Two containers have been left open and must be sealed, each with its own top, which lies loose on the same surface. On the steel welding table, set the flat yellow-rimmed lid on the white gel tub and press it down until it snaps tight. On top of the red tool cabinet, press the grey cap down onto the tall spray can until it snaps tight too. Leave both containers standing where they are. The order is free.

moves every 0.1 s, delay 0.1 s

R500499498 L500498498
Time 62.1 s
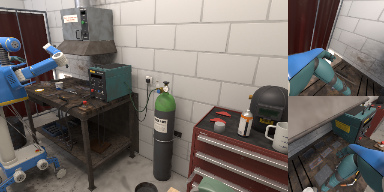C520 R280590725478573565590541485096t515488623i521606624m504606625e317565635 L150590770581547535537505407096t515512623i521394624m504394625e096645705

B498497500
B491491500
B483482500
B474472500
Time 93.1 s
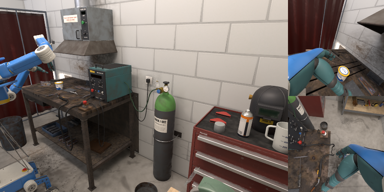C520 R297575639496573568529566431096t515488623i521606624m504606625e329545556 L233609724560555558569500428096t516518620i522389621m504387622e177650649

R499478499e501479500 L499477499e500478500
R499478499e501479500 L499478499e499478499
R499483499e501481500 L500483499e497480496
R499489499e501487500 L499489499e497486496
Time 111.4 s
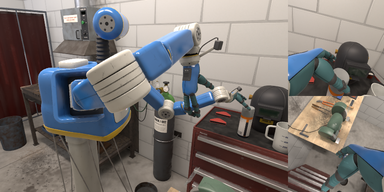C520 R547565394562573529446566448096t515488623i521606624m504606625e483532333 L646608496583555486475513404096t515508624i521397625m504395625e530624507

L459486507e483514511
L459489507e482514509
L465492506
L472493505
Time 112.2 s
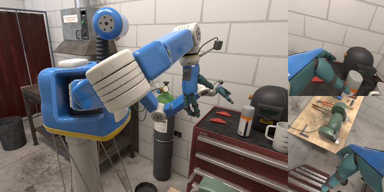C520 R547565394562573529446566448096t515488623i521606624m504606625e483532333 L623601500583555486475513404093t515508624i521399626m504399626e520632513

L499498500
hold
hold
hold
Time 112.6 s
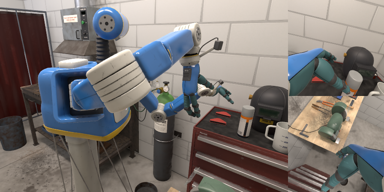C520 R547565394562573529446566448096t515488623i521606624m504606625e483532333 L623601500583555486475513404093t515508624i521399626m504399626e520632513

hold
hold
hold
hold
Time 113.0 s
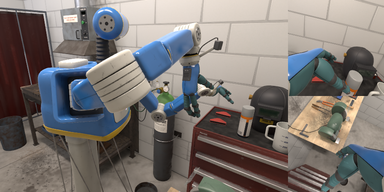C520 R547565394562573529446566448096t515488623i521606624m504606625e483532333 L623601500583555486475513404093t515508624i521399626m504399626e520632513

done
